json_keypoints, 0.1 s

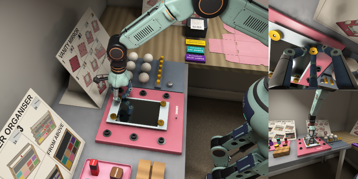R 597 53 56, 1 -1 -100, -8 -100 1, 18, tips 0 -18 146, 16 10 146, -13 8 146. Base. Camera 407 822 841, 12 -72 -68, -99 -17 1
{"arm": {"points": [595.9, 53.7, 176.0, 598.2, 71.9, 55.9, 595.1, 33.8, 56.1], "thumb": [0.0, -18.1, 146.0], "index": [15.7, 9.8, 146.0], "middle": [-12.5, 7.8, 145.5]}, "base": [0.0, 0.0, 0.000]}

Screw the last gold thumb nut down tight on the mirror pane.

{"arm": {"points": [596.9, 55.4, 175.0, 603.3, 64.3, 54.9, 590.8, 44.2, 55.1], "thumb": [0.0, -1.9, 137.4], "index": [-5.1, -3.4, 133.2], "middle": [7.2, -2.9, 133.5]}}
